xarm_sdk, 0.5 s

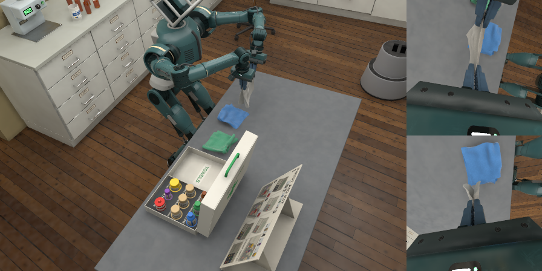R 476 -111 203, 0 12 -99, -100 2 0, 4. L 472 -7 203, 0 -40 -91, -100 1 -1, 4. Base. Camera 1036 -1346 1343, -38 56 -74, 87 49 -8
right.set_servo_cartesian([475.6, -111.1, 203.3, -180.0, 6.7, -91.0])
right.set_gripper_position(29)
left.set_servo_cartesian([471.9, -7.4, 203.5, -179.7, -23.9, -90.7])
left.set_gripper_position(32)
base.move(0.0, 0.0, 0.0)

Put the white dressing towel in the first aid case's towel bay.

right.set_servo_cartesian([475.6, -111.9, 203.3, -180.0, 6.7, -91.0])
right.set_gripper_position(0)
left.set_servo_cartesian([472.1, -7.6, 203.4, -179.7, -23.8, -90.7])
left.set_gripper_position(1)
base.move(-7.4, -80.8, -0.1)
